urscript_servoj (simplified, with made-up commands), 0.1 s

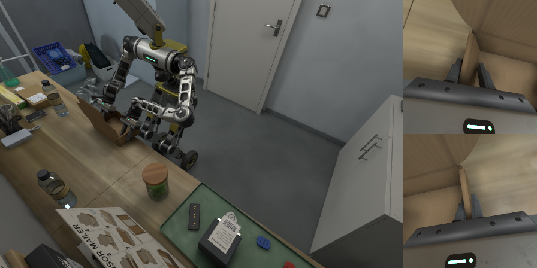R joints 17 22 -40 122 2 -91 45, 445 -120 773, 63 0 -78, 0 -100 0, 9. L joints 65 37 -94 121 24 -84 91, 444 99 780, 63 0 -78, 0 -100 0, 38. Torso joints 329. Base. Camera 825 835 1602, -59 -37 -72, -59 81 7
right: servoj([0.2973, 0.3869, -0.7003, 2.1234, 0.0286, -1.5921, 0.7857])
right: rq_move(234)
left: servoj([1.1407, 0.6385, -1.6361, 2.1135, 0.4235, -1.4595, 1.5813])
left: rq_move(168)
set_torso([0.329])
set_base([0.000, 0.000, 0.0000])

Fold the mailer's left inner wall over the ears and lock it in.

right: servoj([0.2872, 0.3918, -0.7063, 2.1174, 0.0213, -1.5681, 0.7886])
right: rq_move(255)
left: servoj([1.1422, 0.6525, -1.6327, 2.1203, 0.4263, -1.4569, 1.5751])
left: rq_move(206)
